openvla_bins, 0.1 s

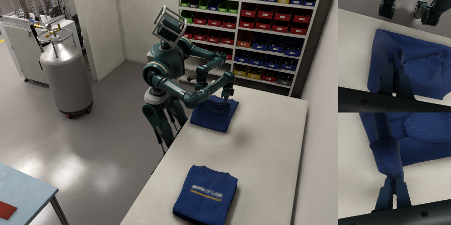R 383 -66 1887, 2 78 63, 41 -58 70, 8. L 220 -115 1951, 2 78 63, 41 -58 70, 7. Base. Camera 2156, -3 -78 -63

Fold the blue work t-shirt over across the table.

128 128 128 128 128 128 18 128 128 128 128 128 128 11 128 141 128
